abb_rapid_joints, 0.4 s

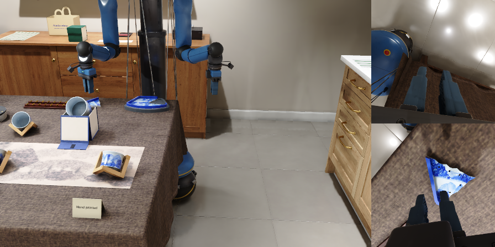R joints 10 -9 120 0 -111 -157, 367 -266 856, 0 0 -100, 55 83 0, 22. L joints 36 -6 117 0 -111 -114, 331 399 858, 0 0 -100, 98 21 0, 22. Torso joints 700. Base. Camera 2149 398 1515, -90 -7 -42, -8 100 0
T_ROB_R: MoveAbsJ [10.1,-8.8,119.9,0.2,-111.0,-156.5], vmax, fine, tool0;
T_ROB_R: g_MoveTo 21.8;
T_ROB_L: MoveAbsJ [36.3,-5.5,117.0,0.1,-111.5,-114.0], vmax, fine, tool0;
T_ROB_L: g_MoveTo 22.2;
Set_torso [699.6];
Set_base [0.0,0.0,0.0];

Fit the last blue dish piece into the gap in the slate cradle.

T_ROB_R: MoveAbsJ [10.1,-9.7,115.9,0.2,-106.1,-156.5], vmax, fine, tool0;
